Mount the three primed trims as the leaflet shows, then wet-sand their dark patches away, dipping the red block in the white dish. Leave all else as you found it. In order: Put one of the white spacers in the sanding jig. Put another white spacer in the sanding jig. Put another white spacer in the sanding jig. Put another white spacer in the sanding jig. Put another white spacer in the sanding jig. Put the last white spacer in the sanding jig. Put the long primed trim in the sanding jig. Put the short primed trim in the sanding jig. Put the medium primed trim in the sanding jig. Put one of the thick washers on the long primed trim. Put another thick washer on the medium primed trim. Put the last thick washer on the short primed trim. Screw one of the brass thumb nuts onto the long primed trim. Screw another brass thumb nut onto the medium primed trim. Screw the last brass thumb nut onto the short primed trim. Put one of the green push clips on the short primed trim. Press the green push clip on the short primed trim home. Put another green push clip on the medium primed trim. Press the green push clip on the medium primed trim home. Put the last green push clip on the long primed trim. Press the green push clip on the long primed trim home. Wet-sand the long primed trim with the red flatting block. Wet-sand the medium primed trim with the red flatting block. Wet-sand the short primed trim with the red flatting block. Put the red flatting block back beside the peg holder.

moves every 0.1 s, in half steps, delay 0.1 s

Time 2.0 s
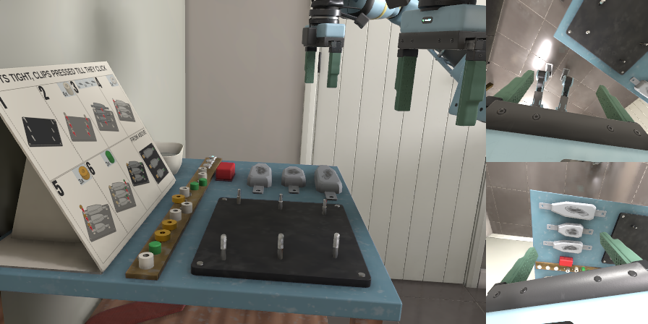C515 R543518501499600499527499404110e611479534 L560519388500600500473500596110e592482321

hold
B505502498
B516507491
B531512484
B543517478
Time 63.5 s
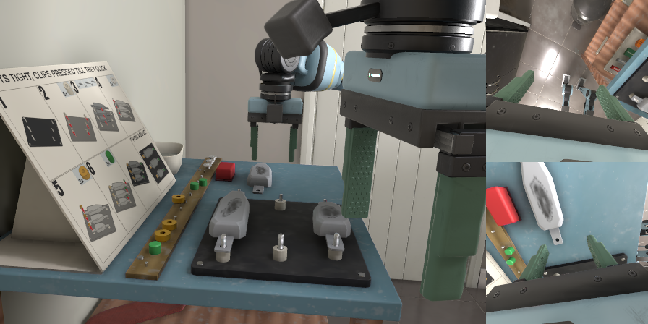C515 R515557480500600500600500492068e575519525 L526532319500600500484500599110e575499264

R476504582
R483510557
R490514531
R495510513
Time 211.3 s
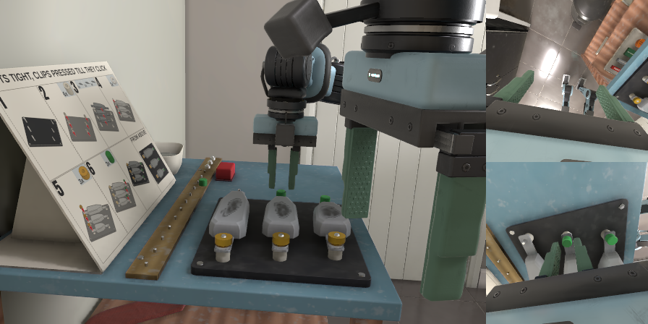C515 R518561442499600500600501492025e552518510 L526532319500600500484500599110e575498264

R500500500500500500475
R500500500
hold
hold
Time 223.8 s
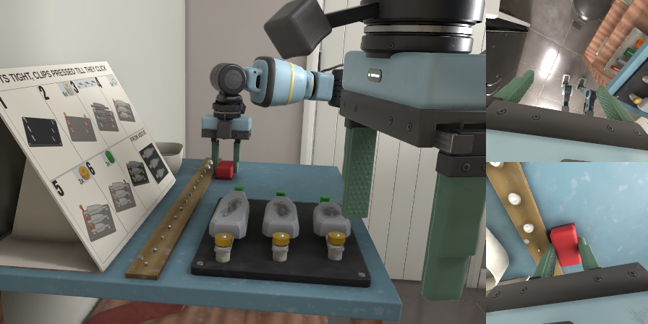C515 R490570500499600499599501489037e565522520 L526532319500600500484500599110e575498264

R463422510501498509500e478480486
R435444518502498513500e463482474
R410472524503498515500e447486461
R396490529502498518500
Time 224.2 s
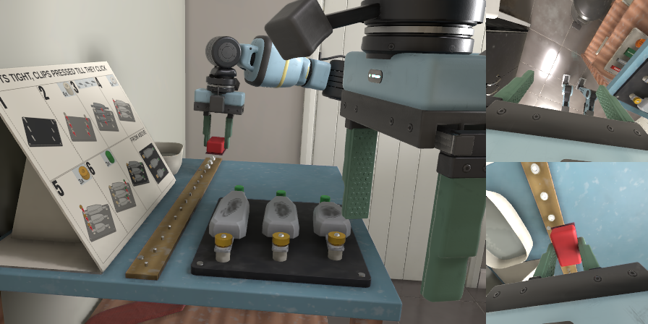C515 R479555503492600499599508490037e557517514 L526532319500600500484500599110e575498264

R396498529502498518500
R409500526503500515500
R421500522503500512500
R433500519503498512500
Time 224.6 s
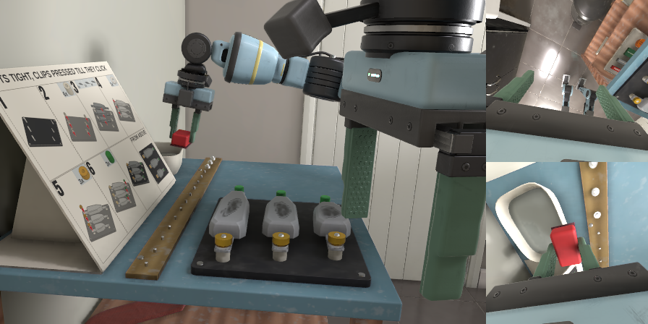C515 R459554508481598500598519491037e543515501 L526532319500600500484500599110e575498264

R450500515
R462500511502500506500
R477500506
hold
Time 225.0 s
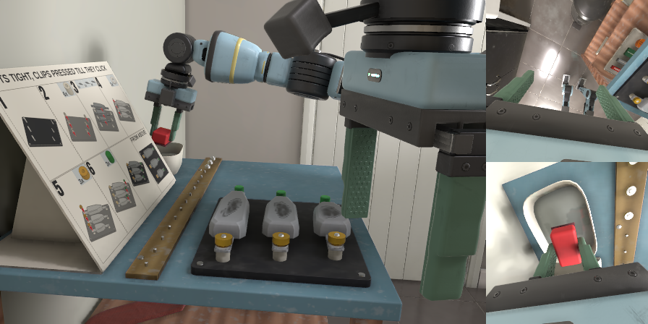C515 R449554511476597500597524492037e535513489 L526532319500600500484500599110e575498264

hold
hold
hold
R499516498
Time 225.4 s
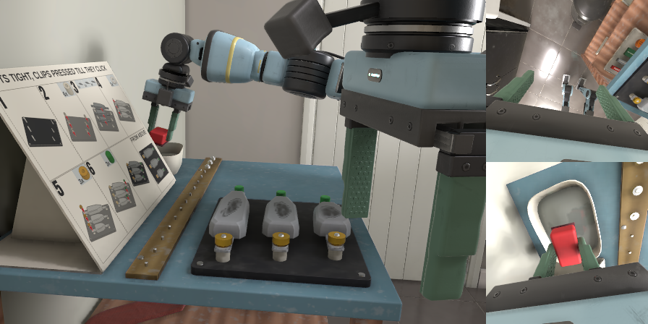C515 R448554511476597501597524492037e534512486 L526532319500600500484500599110e575498264

R499534498
R498554501
R498562501
R500552500
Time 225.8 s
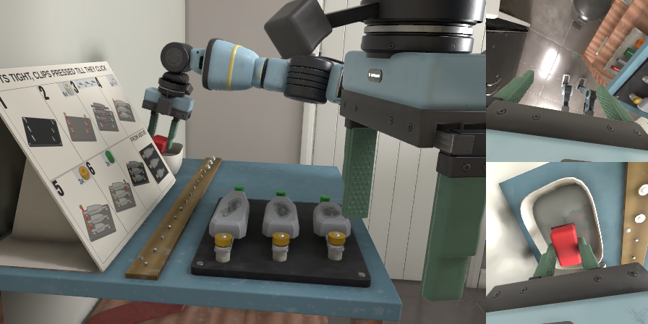C515 R448563511476597501597524492037e535519489 L526532319500600500484500599110e575498264

R500532500
R500514500
R500500500
R500478500
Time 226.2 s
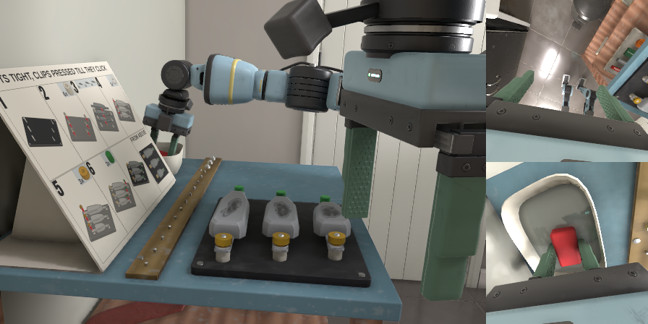C515 R448569511476597501597524492037e535521490 L526532319500600500484500599110e575498264

R503454498
R510432490
R519422485499500498500e522464529
R532448476499500496500
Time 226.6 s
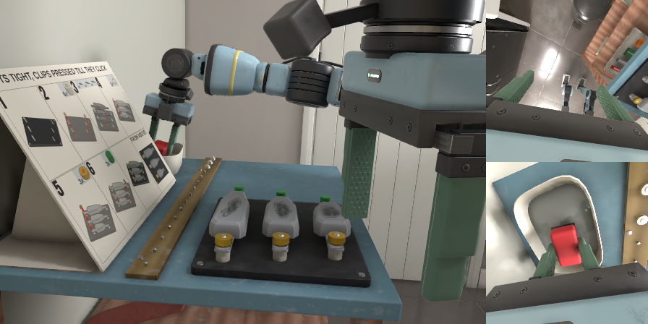C515 R449558510476597501597524492037e538515493 L526532319500600500484500599110e575498264

R542482469
R545498467499500496500
R552500460
R565500446498500494500
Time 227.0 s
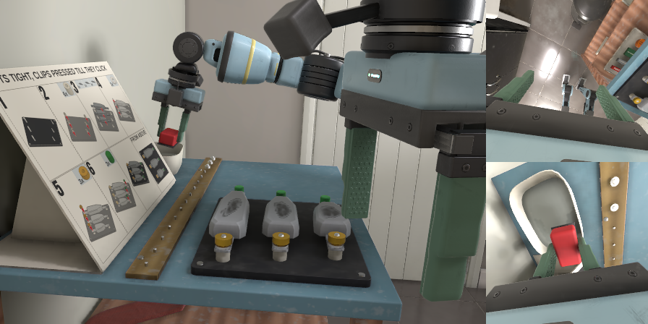C515 R458553503478598501597522492037e547516506 L526532319500600500484500599110e575498264

R573500436499500491500
R570502426499500491500e532498529
R563502419497500492500
R555500414498500489500
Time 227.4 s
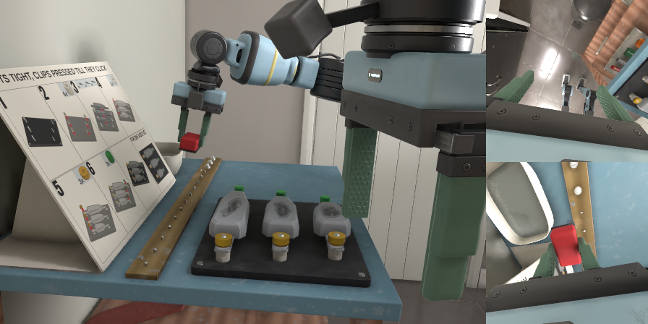C515 R473553489483599501598517492037e555516513 L526532319500600500484500599110e575498264

R548500410498500489500
R539500404499500491500
R534500404499500491500
R532502404499500491500e471492471
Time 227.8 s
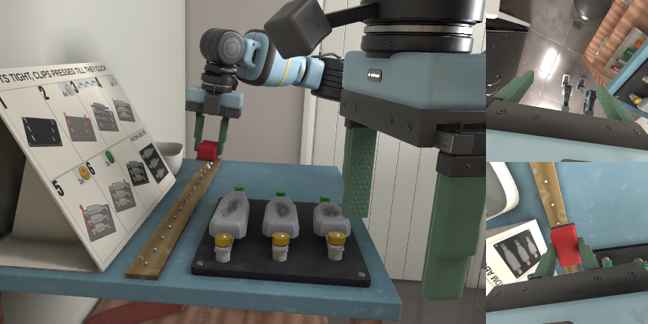C515 R483553472489599501599511492037e553517511 L526532319500600500484500599110e575498264

R530502402497500492500
R530500402497500492500
R532500404499500491500
R529498403500498493500
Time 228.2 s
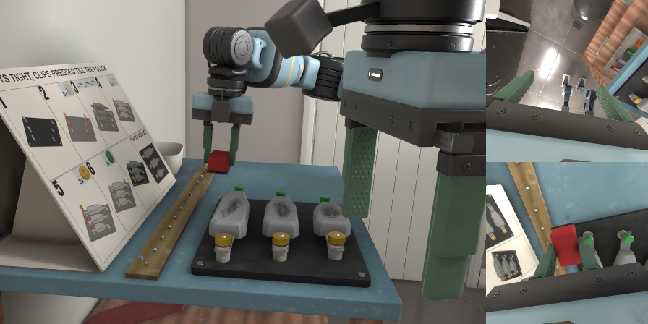C515 R490553448496600500600504491037e543516501 L526532319500600500484500599110e575498264

R527504407498498494500e467492455
R526514417
R521522438
R510528469
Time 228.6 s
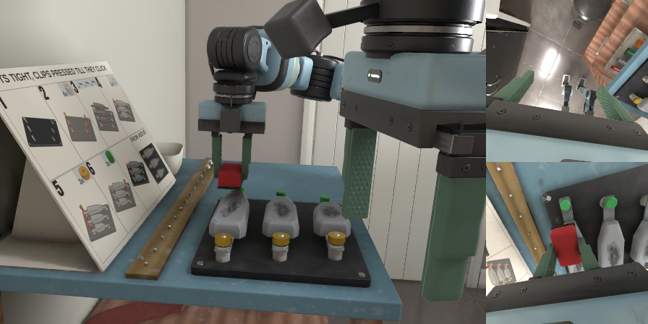C515 R496555429499600500600501492037e537516492 L526532319500600500484500599110e575498264

R500524476
R494512444
R492504409
R492504395
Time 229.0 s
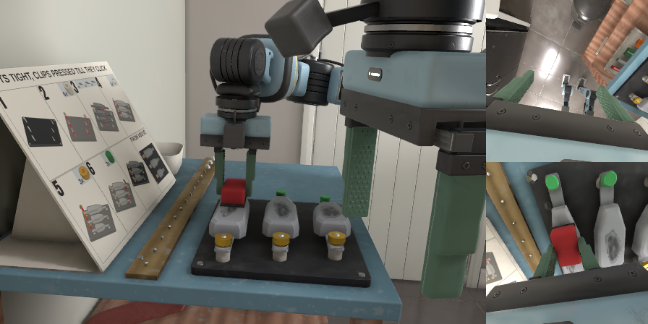C515 R496558418499600499600501492037e532517483 L526532319500600500484500599110e575498264

R493504430e476492439
R501504512
R505504579
R507504606
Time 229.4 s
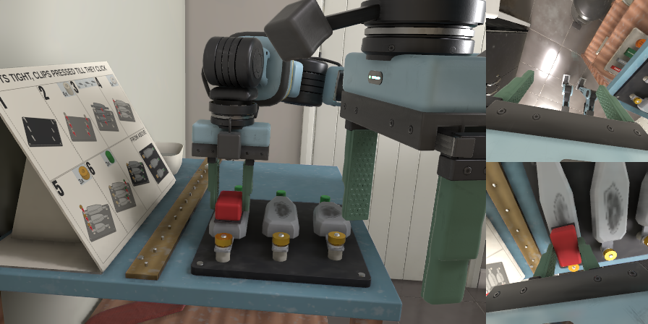C515 R496558409499600499600501492037e530516478 L526533318500600500484500599110e575498264

R507504575
R500504493
R493506425502500499500e469492436
R491504397
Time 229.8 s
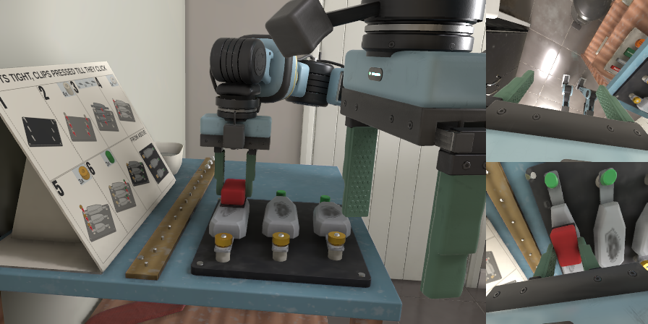C515 R496558418499600499600501492037e532517483 L526532319500600500484500599110e575498264

R493504430
R501504512
R506504580
R508504605
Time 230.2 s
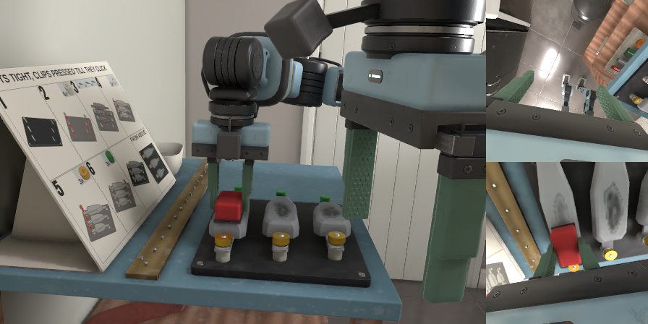C515 R496558411499600499600501492037e532517482 L526533318500600500484500599110e575498264

R506504573
R500504493e499498498
R493504425e471490440
R491504397
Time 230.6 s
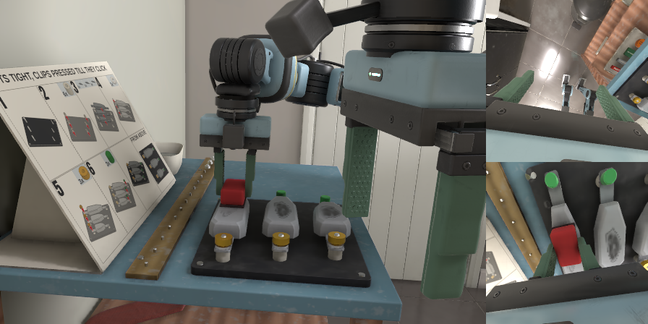C515 R497558421499600499600501492037e534517487 L526532319500600500484500599110e575499264

R493504430
R502504511
R506504580
R508504608
